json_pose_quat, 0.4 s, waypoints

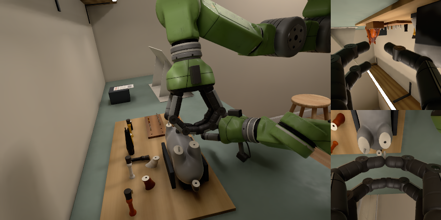R 584 -61 153, 4 25 -97, -99 15 0, 0, tips 19 -8 130, 18 7 130, -18 5 130, -18 -6 129. L 494 -215 80, 37 -90 -22, 93 36 7, 21, tips 18 4 145, 18 -33 147, -18 -33 146, -18 106 126. Base. Camera 733 260 359, -24 -89 -38, -94 31 -12
{"right": {"position": [0.584, -0.061, 0.153], "rotation": [0.100, -0.647, 0.752, 0.083], "gripper": 0.000, "thumb": [0.019, -0.008, 0.130], "index": [0.018, 0.007, 0.130], "middle": [-0.018, 0.005, 0.130], "ring": [-0.018, -0.006, 0.129]}, "left": {"position": [0.494, -0.215, 0.080], "rotation": [0.532, 0.458, 0.632, -0.328], "gripper": 0.021, "thumb": [0.018, 0.004, 0.145], "index": [0.018, -0.033, 0.147], "middle": [-0.018, -0.033, 0.146], "ring": [-0.018, 0.106, 0.126]}, "base": [0.000, 0.000, 0.000]}

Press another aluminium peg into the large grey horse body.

{"right": {"position": [0.585, -0.062, 0.136], "rotation": [0.102, -0.646, 0.752, 0.085], "thumb": [0.019, 0.000, 0.125], "index": [0.018, -0.006, 0.122], "middle": [-0.018, -0.007, 0.122], "ring": [-0.018, 0.007, 0.121]}, "left": {"position": [0.492, -0.214, 0.067], "rotation": [0.514, 0.439, 0.649, -0.349], "gripper": 0.022, "thumb": [0.018, 0.005, 0.145], "middle": [-0.018, -0.033, 0.147], "ring": [-0.018, 0.106, 0.125]}}
